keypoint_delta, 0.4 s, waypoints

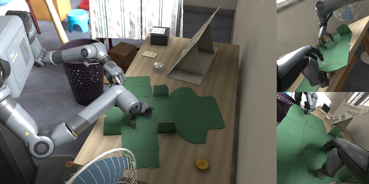R -13 908 883, 1 100 0, 47 -1 88, 70, tips 17 3 123, 27 90 125, 6 89 124, -17 91 121. L -117 886 1085, 24 94 -24, -66 34 67, 21, tips 17 -20 107, 26 -72 109, 6 -44 75, -13 -40 67. Base. Camera 926, -1 64 76, 100 2 0

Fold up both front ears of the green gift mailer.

R501515499495499495499501503t499502501i500501500m500505501r500500500 L513488427488502516492512531t500500500i500500500m500500500r500500500 B500500500
